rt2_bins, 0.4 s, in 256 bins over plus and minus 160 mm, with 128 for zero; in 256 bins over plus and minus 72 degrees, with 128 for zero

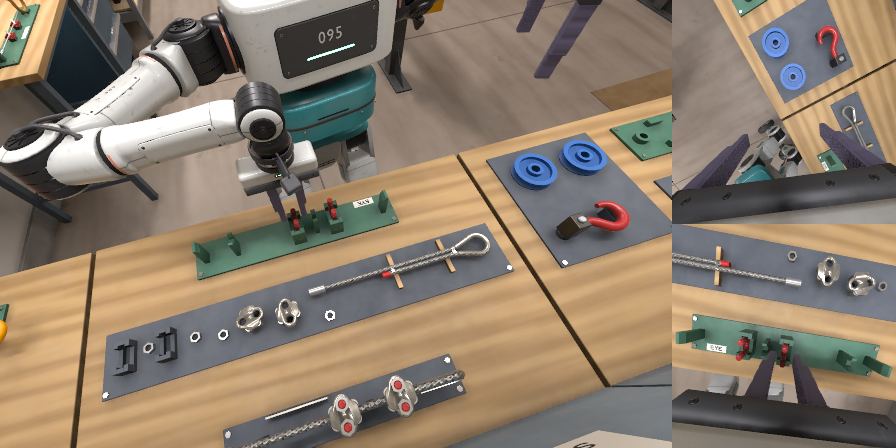R 332 -185 102, 0 0 -100, -12 -99 0, 32. L 326 327 300, 0 0 -100, 88 -47 0, 128. Base. Camera 683 -216 646, -46 16 -87, 42 91 -5

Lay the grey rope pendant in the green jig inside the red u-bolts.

0 180 191 140 111 129 190 197 128 128 128 128 128 128 0 128 128 128
